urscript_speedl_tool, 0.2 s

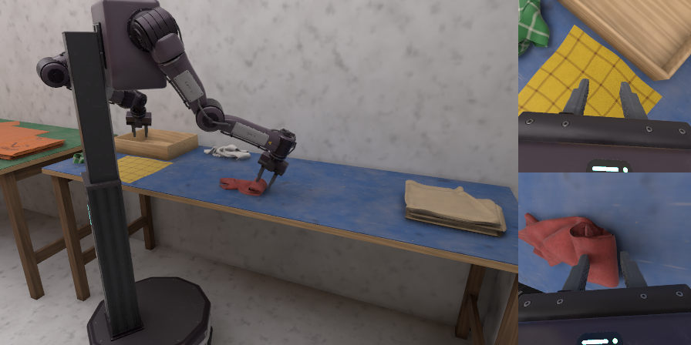R 22 536 1338, -38 91 13, 86 41 -31, 43. L -576 420 1673, -17 88 44, 97 8 21, 43. Base. Camera 576, 0 35 94, 100 0 0

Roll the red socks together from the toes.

speedl(in_tool([-0.004, 0.021, 0.045, 0.00, 0.00, 0.00]), a=5) # right
rq_move(156) # right
speedl(in_tool([0.000, 0.000, 0.000, 0.00, 0.00, 0.00]), a=5) # left
rq_move(155) # left
set_base([0.000, 0.000, 0.00])
